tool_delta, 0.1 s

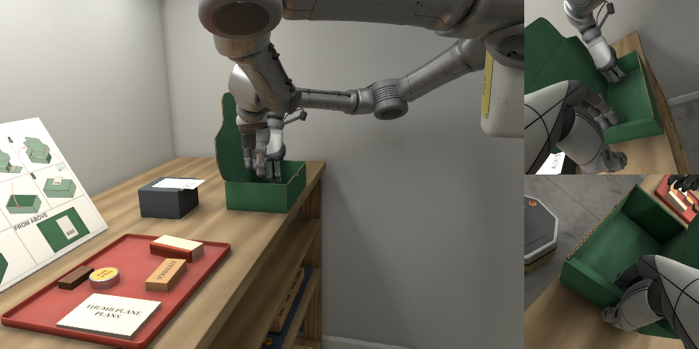R 36 355 1271, 8 96 26, -28 27 -92, 5, tips 18 47 134, 25 68 133, 6 69 133, -11 68 131. L -14 249 988, 0 100 0, 7 0 -100, 43, tips 14 -21 134, 25 -80 136, 7 -80 135, -11 -81 132. Base. Camera 1226, -1 26 97, 100 4 0

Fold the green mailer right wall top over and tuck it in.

R501501499497500499501t500499500i500501500m500501500r500501500 L500500500500500500499t500500500i500500500m500500500r500500499 B500500500
